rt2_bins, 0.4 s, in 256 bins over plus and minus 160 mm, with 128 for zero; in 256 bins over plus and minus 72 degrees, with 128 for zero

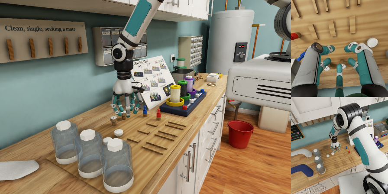R 578 188 102, 0 -1 -100, 79 61 -1, 52, tips 0 -34 147, 32 -10 147, 20 27 147, -20 27 146, -32 -11 147. Base. Camera 20 645 416, 66 -68 -33, -72 -69 -3

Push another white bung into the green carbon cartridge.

0 125 169 117 128 128 128 171 128 128 128 128 128 128 128 128 128 128 128 128 128 128 128 128 128 128
